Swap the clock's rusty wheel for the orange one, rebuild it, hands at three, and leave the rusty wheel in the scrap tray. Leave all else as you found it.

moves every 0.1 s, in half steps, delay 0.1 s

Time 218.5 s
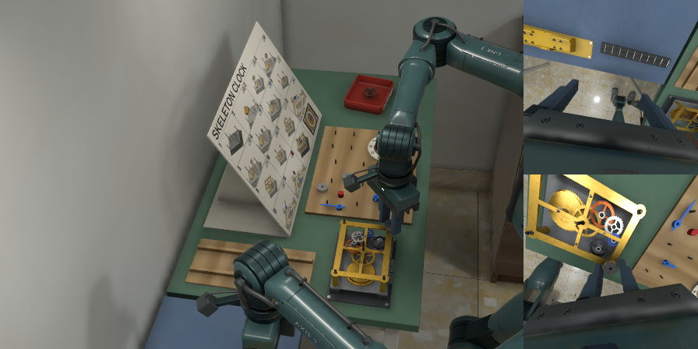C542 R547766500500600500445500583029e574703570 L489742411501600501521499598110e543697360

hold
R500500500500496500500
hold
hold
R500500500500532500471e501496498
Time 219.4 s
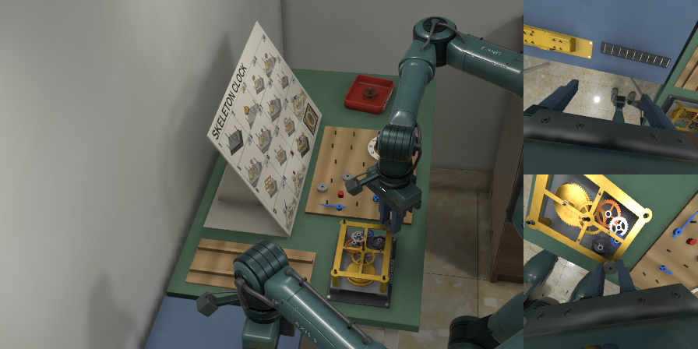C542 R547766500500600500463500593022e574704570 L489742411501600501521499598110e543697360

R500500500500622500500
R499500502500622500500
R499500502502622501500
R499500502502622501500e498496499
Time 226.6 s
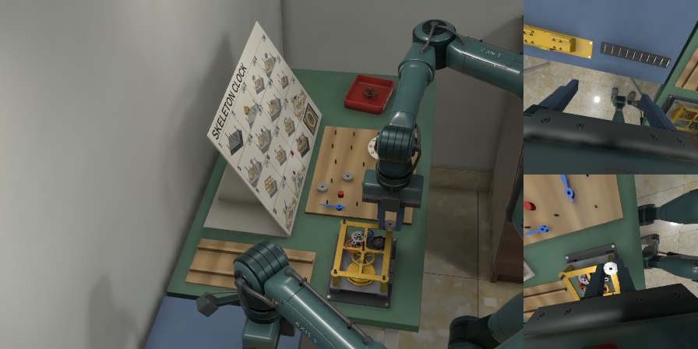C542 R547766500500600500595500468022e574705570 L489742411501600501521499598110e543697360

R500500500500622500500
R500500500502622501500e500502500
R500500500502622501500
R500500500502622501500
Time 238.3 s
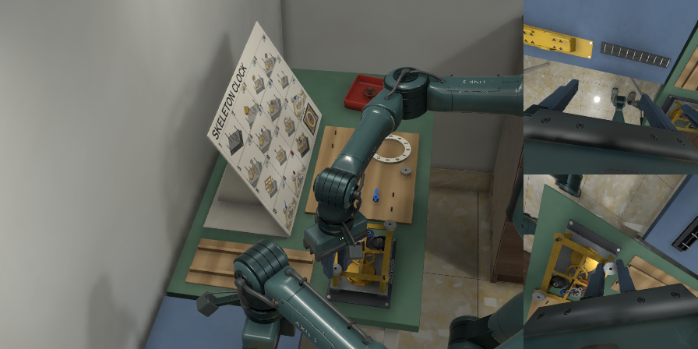C542 R518765472500600500406500467022e556711538 L489742411501600501521499598110e543697360

R500502500500614500500
R500502500500572500500
R500502500500528500500
hold
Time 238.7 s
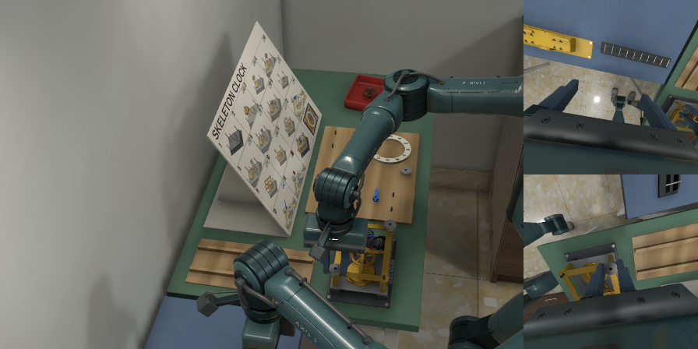C542 R518765472500600500402500521022e556712537 L489742411501600501521499598110e543697360

hold
R500502500500468500510
R499500502500434500507
R497498501500404500500
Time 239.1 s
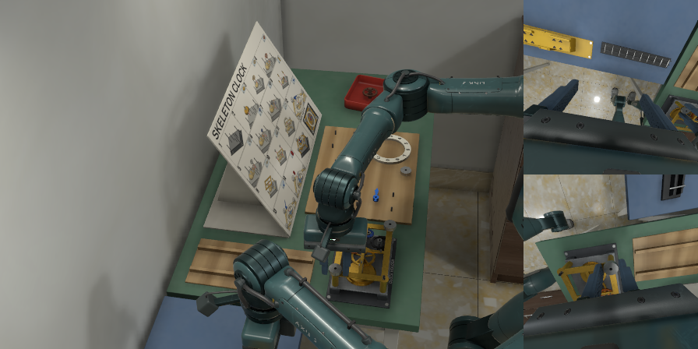C542 R518766472500600500400500499029e556712538 L489742411501600501521499598110e543697360

R498498499500388500500
R501498498500380500500
R500500500500378500500
R500500500500376500500
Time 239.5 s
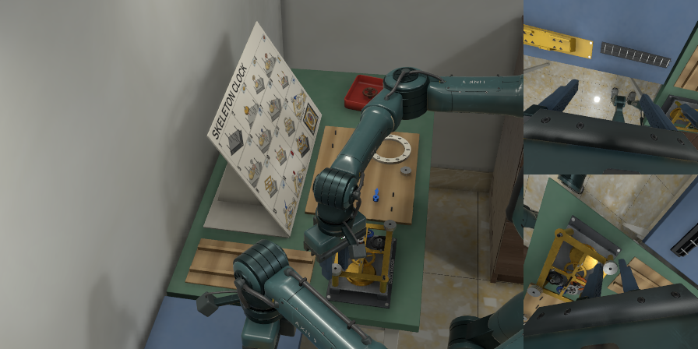C542 R517765472500600500435500424029e556710537 L489742411501600501521499598110e543697360

R500500500498378499500
R500500500498378499500
R499500502500378500500
R500500500500378500500
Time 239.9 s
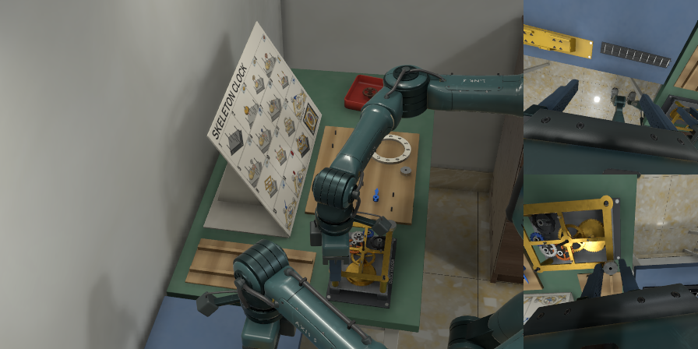C542 R517766472500600499508499400029e556709538 L489742411501600501521499598110e543697360

R500500500500378500500
R500500500500378500500
R500500500500376500500
R500500500500376500500
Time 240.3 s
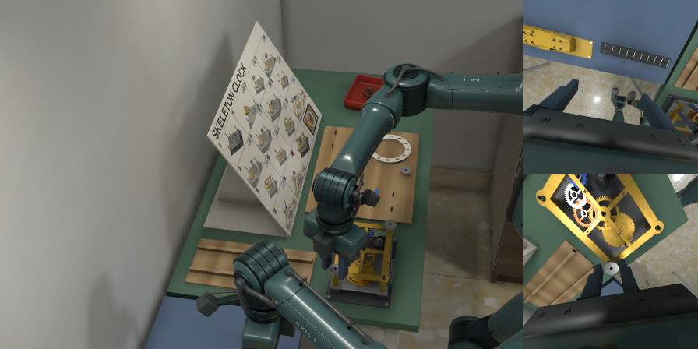C542 R517765472500600500583500444029e556708537 L489742411501600501521499598110e543697360

R500500500498378499500
R500500500499380497500
R500500500500378500500
R500500500500376500500
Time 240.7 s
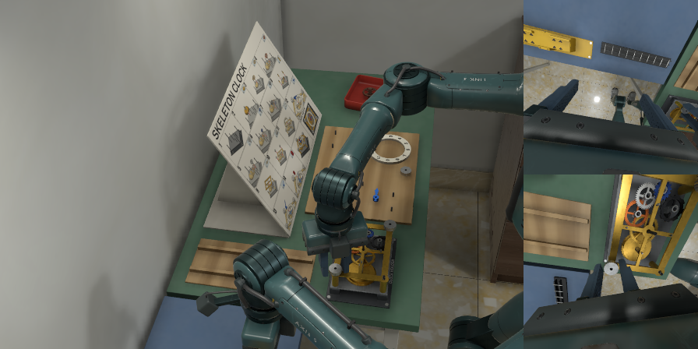C542 R517765472500600500591500541029e556707537 L489742411501600501521499598110e543697360

R499500502500378500500
R500500500500378500500
R500500500500378500500
R500500500501378498500
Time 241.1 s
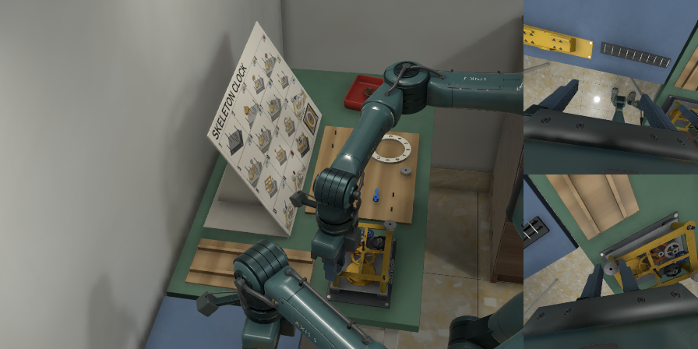C542 R517765472500600500535500594029e556707537 L489742411501600501521499598110e543697360

R500500500501378498500
R500500500498378499500
R500500500498386499500
R500500500500428500500
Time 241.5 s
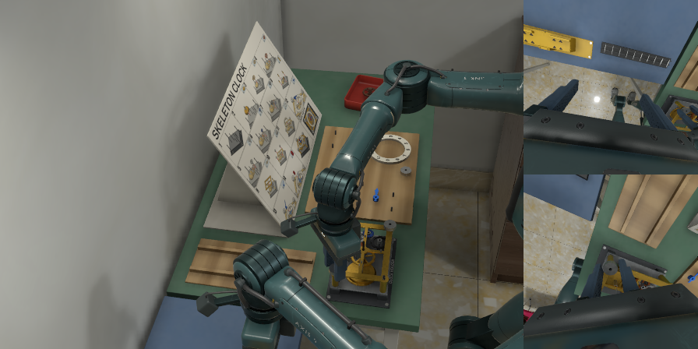C542 R517765473500600500449500586029e556707537 L489742411501600501521499598110e543697360

R501500498500474500500
R500500500500496500500
R500500500
R500500500500506500471
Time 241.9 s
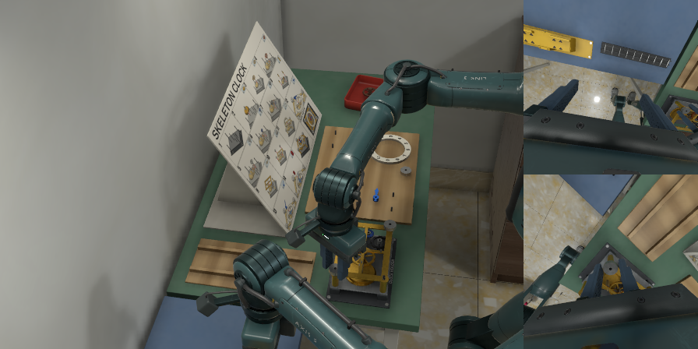C542 R517766472500600500432500573029e556706537 L489742411501600501521499598110e543697360

R500500500500532500500
R500500500500562500500
R499500502500592500500
R499500502502612501500
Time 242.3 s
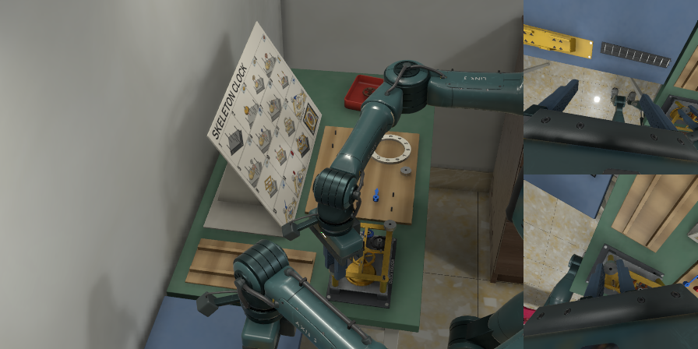C542 R518766472500600500458500591022e556707537 L489742411501600501521499598110e543697360

R499500502502620501500
R499500502500622500500
R500500500500624500500
R500500500502624501500
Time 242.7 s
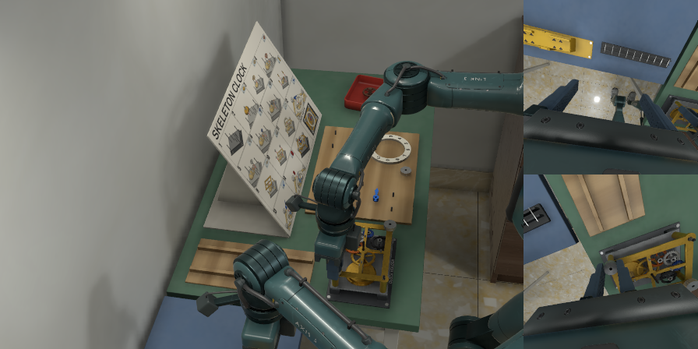C542 R518766472500600500543500590022e556707537 L489742411501600501521499598110e543697360

R500500500502622501500
R500500500502622501500
R500500500502622501500
R500500500502622501500
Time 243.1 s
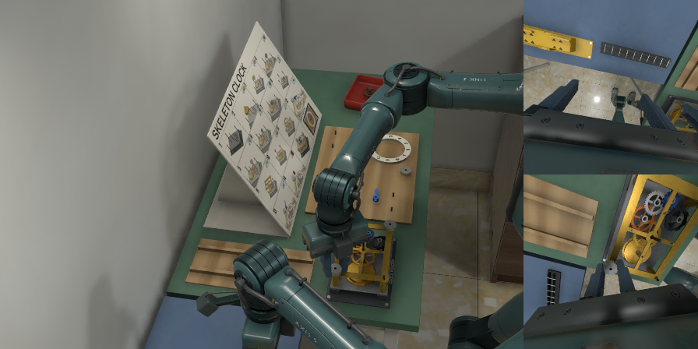C542 R518766472500600500598500522022e556708537 L489742411501600501521499598110e543697360

R500500500500622500500
R498500499499622502500
R498500499501622503500
R497500501502622501500
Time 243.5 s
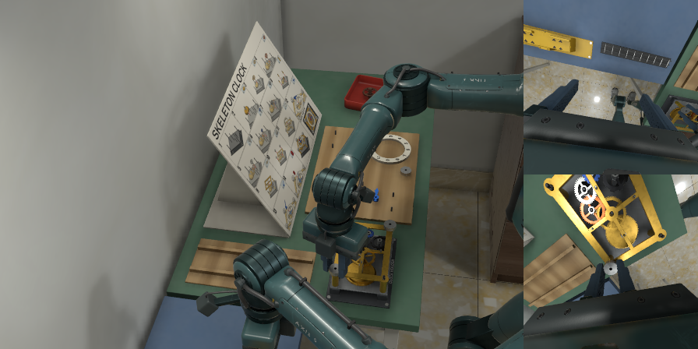C542 R518766472500600500571499430022e556709537 L489742411501600501521499598110e543697360

R499500502502622501500
R499500502502622501500
R497500501502622501500
R497500501502624501500
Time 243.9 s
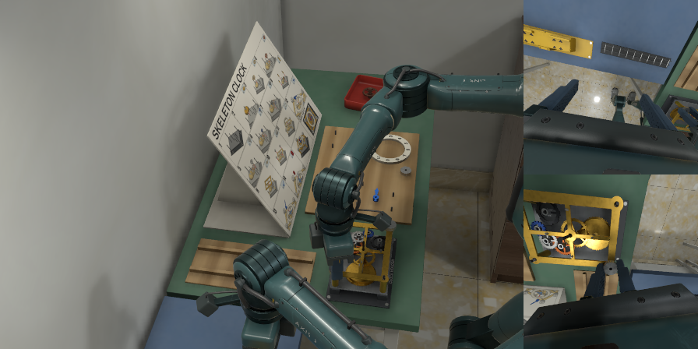C542 R518766472501600499501499400022e556709538 L489742411501600501521499598110e543697360

R497500501502624501500
R499500502502622501500
R499500502502622501500
R499500502502622501500
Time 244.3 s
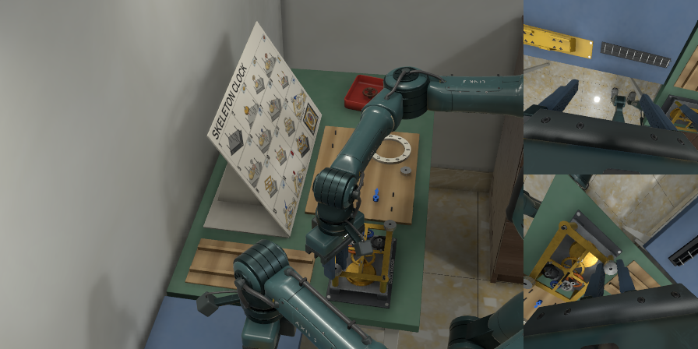C542 R518766472500600499415500447022e556711538 L489742411501600501521499598110e543697360

R499500502502622501500
R499500502502614501500
R499500502502572501500
R499500502502528501500
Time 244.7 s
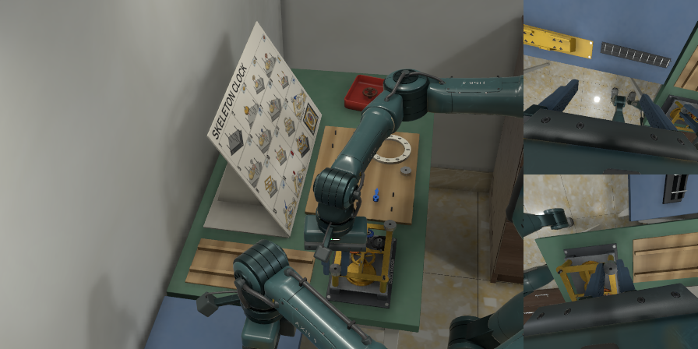C542 R518766472500600499402500519022e556712538 L489742411501600501521499598110e543697360

hold
hold
R499500502500468500510
R500500500500434500507
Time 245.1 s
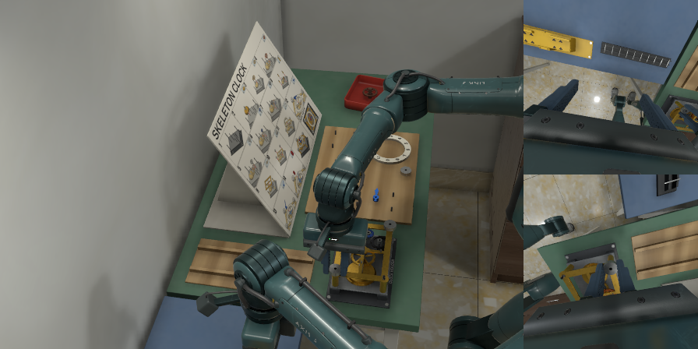C542 R517766473500600499401500513028e556712538 L489742411501600501521499598110e543697360

R500500500500404500500
R499500497500388500500
R498500499500380500500
R500500500500378500500
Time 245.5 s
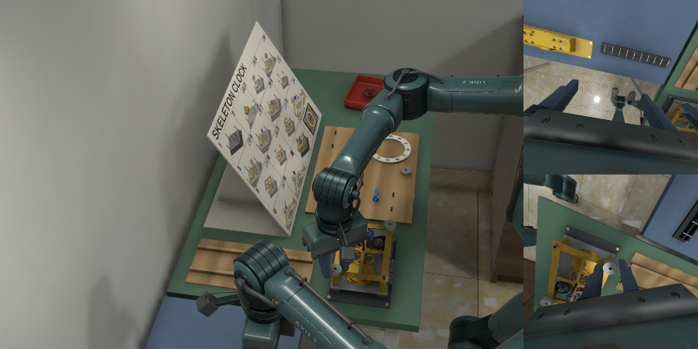C542 R517766472500600499420500440029e556711537 L489742411501600501521499598110e543697360

R502500501500378500500
R502500501500378500500
R500500500500378500500
R500500500500378500500
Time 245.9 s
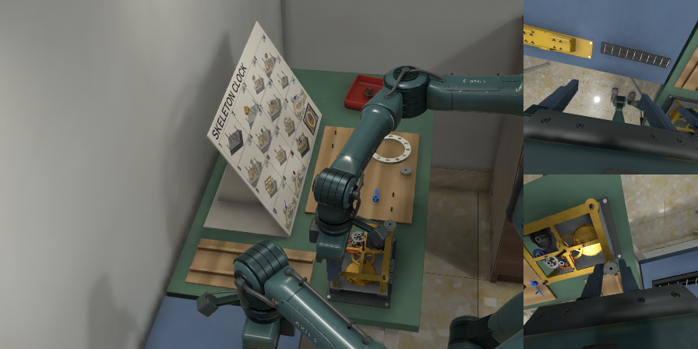C542 R517766472500600500497500400029e556709537 L489742411501600501521499598110e543697360

R500500500500378500500
R500500500500378500500
R500500500498378499500
R500500500498376499500
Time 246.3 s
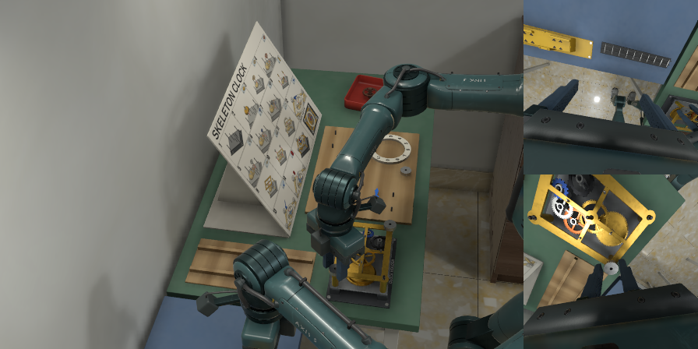C542 R518766472500600500576500435029e556709537 L489742411501600501521499598110e543697360

R500500500500378500500
R500500500500378500500
R501500498501378498500
R500500500501378498500
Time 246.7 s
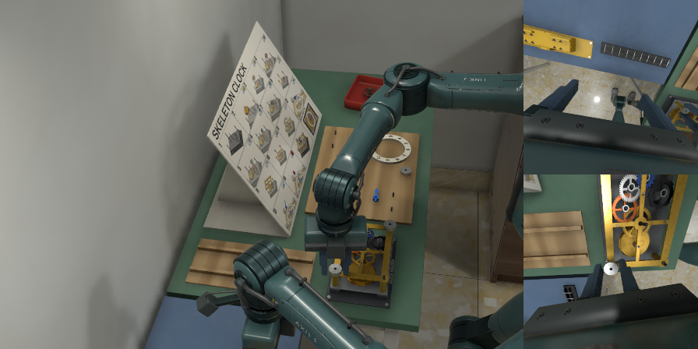C542 R518766472500600500600500509029e556708537 L489742411501600501521499598110e543697360

R500500500498378499500
R499500502498378499500
R500500500500378500500
R500500500500378500500
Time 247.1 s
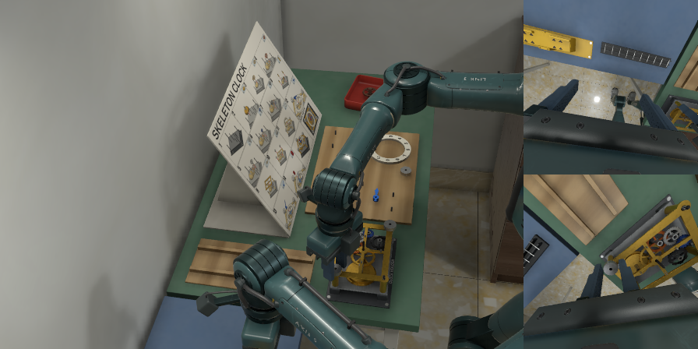C542 R517766473500600500555500583029e556707537 L489742411501600501521499598110e543697360

R500500500500378500500
R500500500500380500500
R500500500500378500500
R498500499501386498500
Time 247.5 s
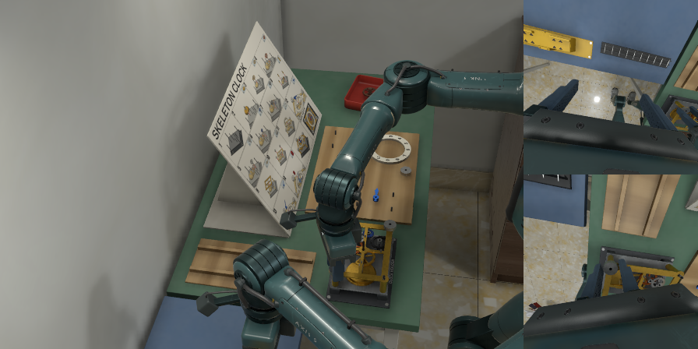C542 R518766472499600500470500595029e556707537 L489742411501600501521499598110e543697360

R500500500501426498500
hold
hold
hold
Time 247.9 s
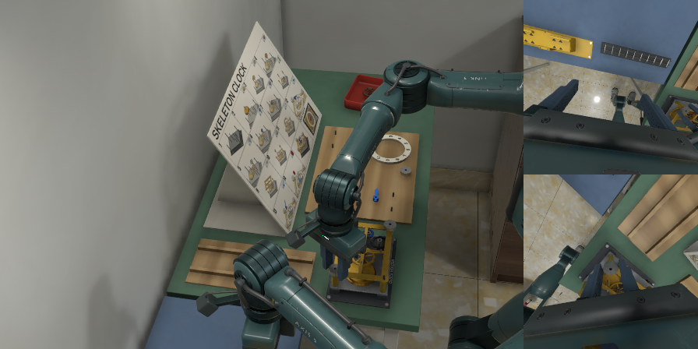C542 R518766472500600501432499573029e556706537 L489742411501600501521499598110e543697360

R498498499500532500471
R498500499499566502500
R500500500499594502500
R500500500500612500500
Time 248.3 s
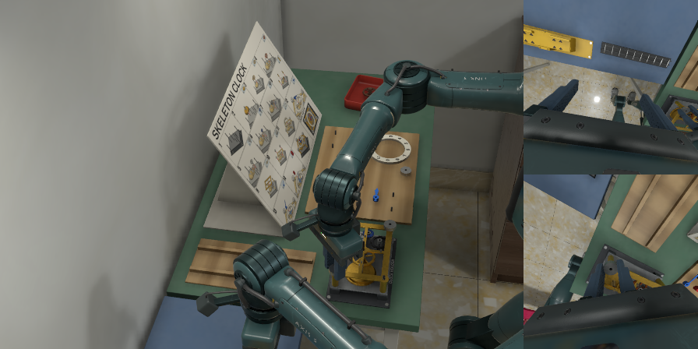C542 R517766472499600500459500591022e556706537 L489742411501600501521499598110e543697360

R500502500500620500500
R500502500500622500500
R500500500500622500500
R500500500500622500500
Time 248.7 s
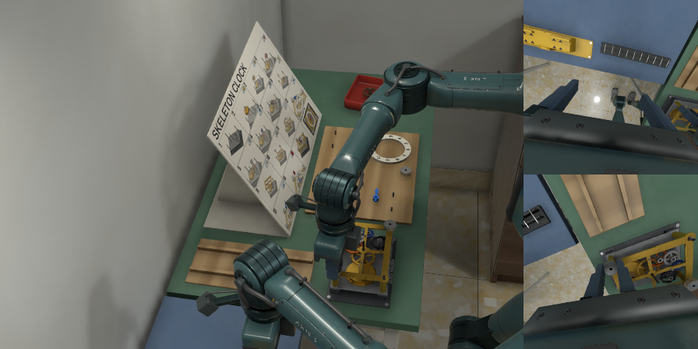C542 R517766472500600500553500585022e556707537 L489742411501600501521499598110e543697360

R500500500502622501500
R500502500502622501500
R501500498502622501500
R499500497500622500500
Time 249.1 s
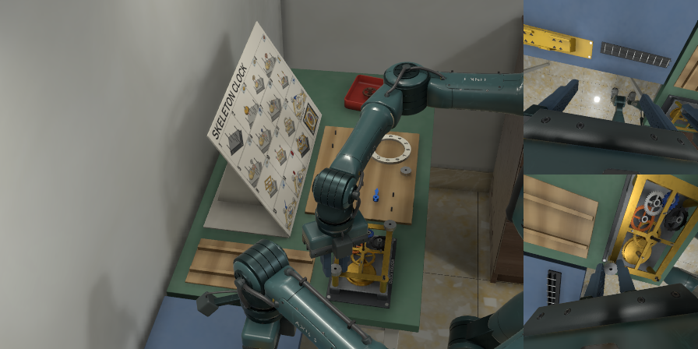C542 R518766473500600500598500522022e556708537 L489742411501600501521499598110e543697360

R498500499500620500500
R498502499501622503500
R498500499501622503500
R498500499502624501500
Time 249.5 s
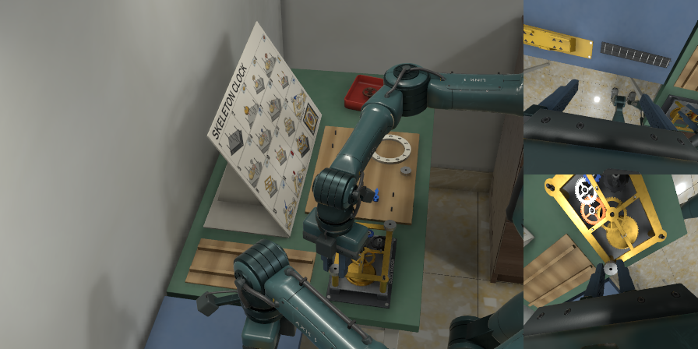C542 R518766473500600500571500430022e556709537 L489742411501600501521499598110e543697360

R498500499502624501500
R498500499502622501500
R497500501501622503500
R497502501501622503500
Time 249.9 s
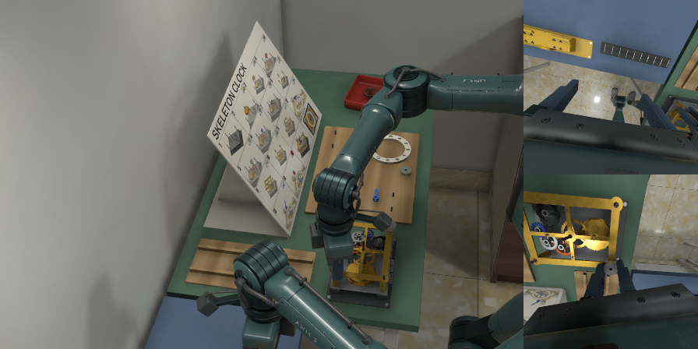C542 R518766472501600500500500400022e556709537 L489742411501600501521499598110e543697360

R497500501502622501500
R497500501502622501500
R497500501502622501500
R497500501502622501500
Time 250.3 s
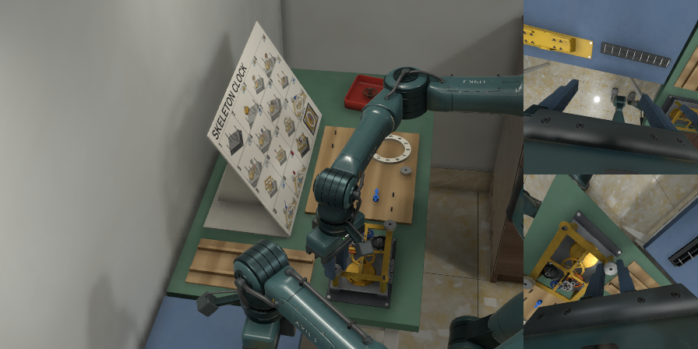C542 R518766472500600499416500446022e556711538 L489742411501600501521499598110e543697360

R497500501502624501500
R499500502502616501500
R499500502502572501500
R499500502500528500500
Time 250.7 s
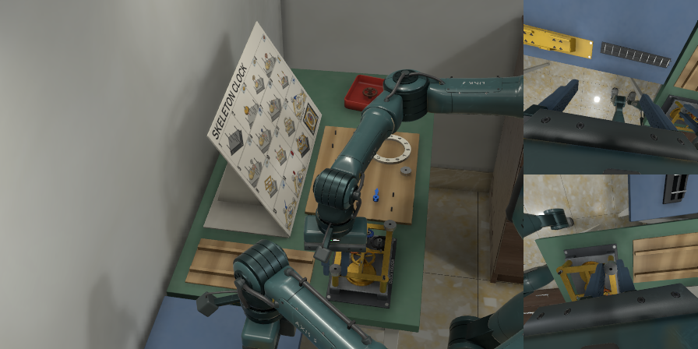C542 R518766472500600500401500516022e556712537 L489742411501600501521499598110e543697360

hold
hold
R499500502500468500510
R499500502500434500507
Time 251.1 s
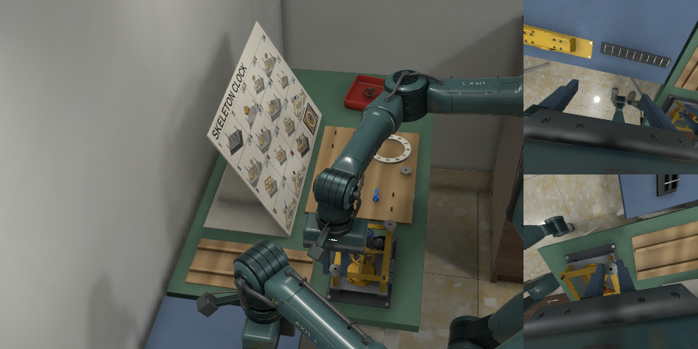C542 R518766472500600500402500519023e556712537 L489742411501600501521499598110e543697360

R500500500500404500500
R501500498500388500500
R501500498500380500500
R500500500500378500500
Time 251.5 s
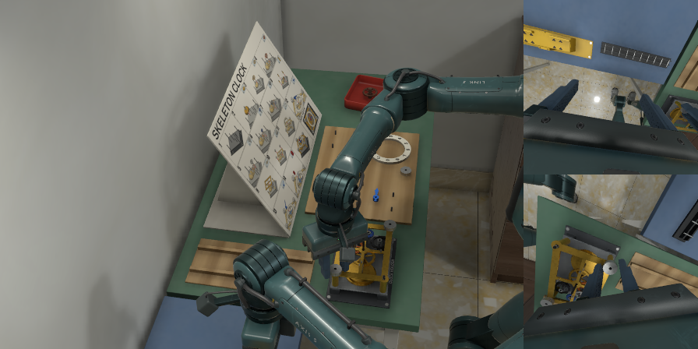C542 R517766472500600500420500440029e556711537 L489742411501600501521499598110e543697360

R500500500500378500500
R500500500501378498500
R500500500499378497500
R500500500498378499500
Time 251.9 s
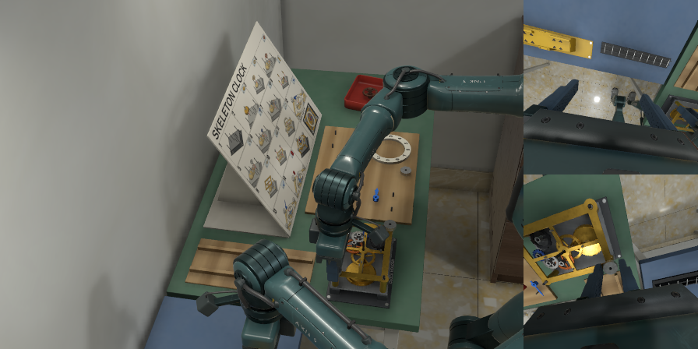C542 R517766472501600500497500400029e556709537 L489742411501600501521499598110e543697360

R500500500500378500500
R500500500500378500500
R500500500498376499500
R500500500498378499500
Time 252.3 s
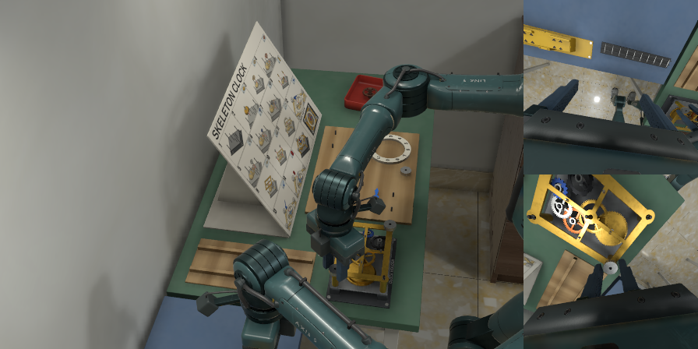C542 R517766472500600500576500436029e556709537 L489742411501600501521499598110e543697360

R500500500500378500500
R500500500500378500500
R500500500498378499500
R500500500498378499500
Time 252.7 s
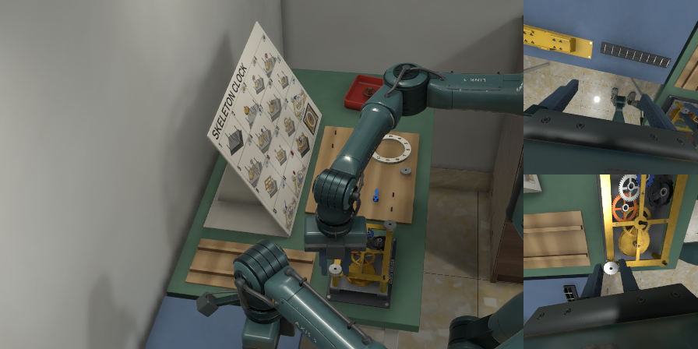C542 R517766472500600500600500509029e556708537 L489742411501600501521499598110e543697360

R500500500500378500500
R500500500500376500500
R500500500500378500500
R500500500500378500500
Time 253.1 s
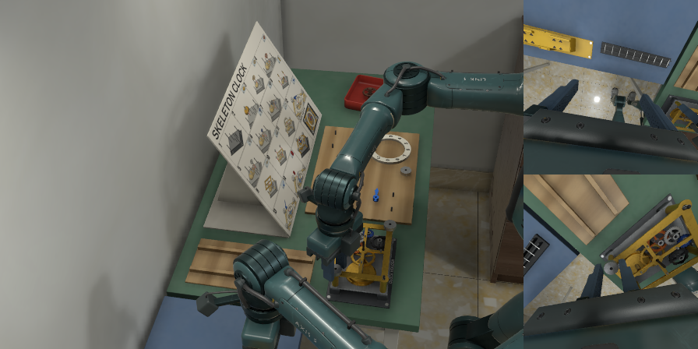C542 R517766472500600500555500583029e556707537 L489742411501600501521499598110e543697360

R500500500500378500500
R500500500501378498500
R500500500501378498500
R500500500498386499500
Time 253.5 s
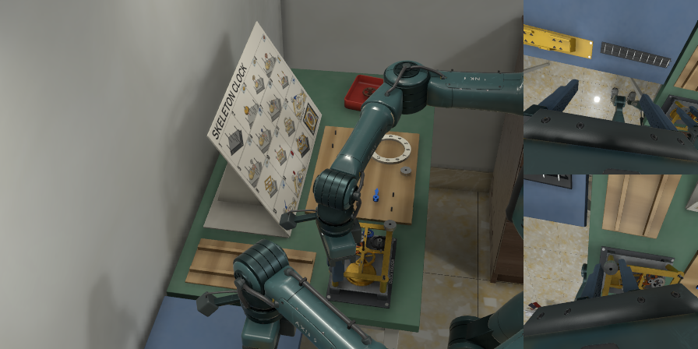C542 R517766472500600500459499591029e556707537 L489742411501600501521499598110e543697360

R500500500498428499500
R500500500500472500500
hold
hold
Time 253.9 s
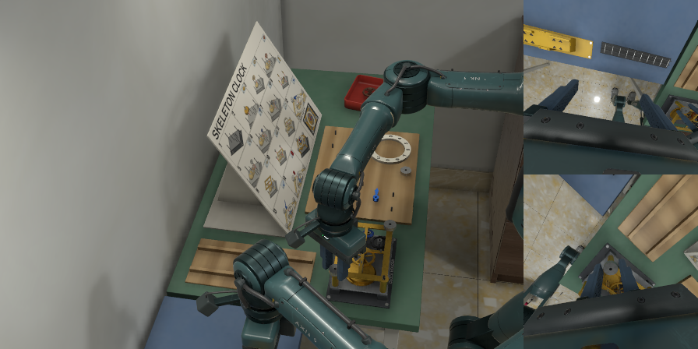C542 R517766472500600500432500573029e556707537 L489742411501600501521499598110e543697360

R500500500500512500471
R500500500500528500500
R500500500500564500500
R500500500500600500500
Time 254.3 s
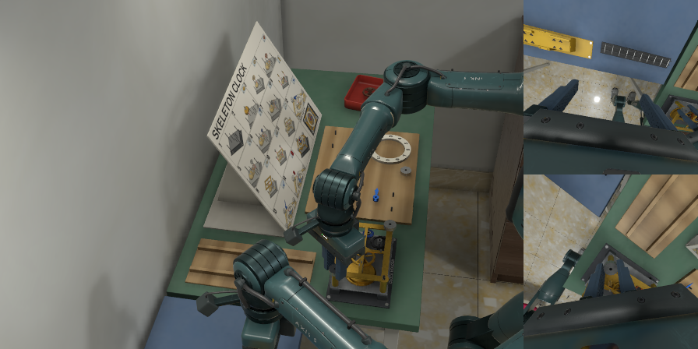C542 R517766472500600500443500582022e556707537 L489742411501600501521499598110e543697360

R500500500500620500500
R500500500502622501500
R500500500502622501500
R500500500502622501500
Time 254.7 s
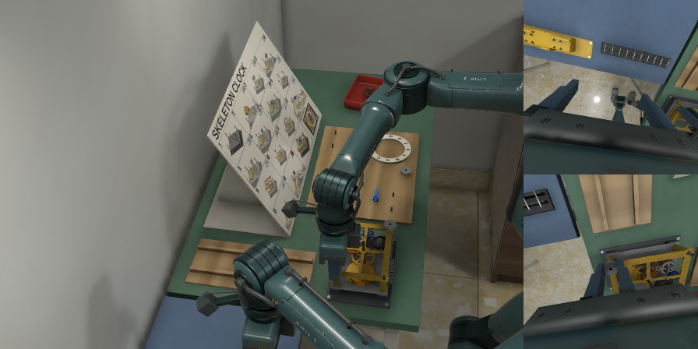C542 R517766472500600500536500593022e556707537 L489742411501600501521499598110e543697360

R500500500500622500500
R500500500500622500500
R500500500502622501500
R499500497502622501500
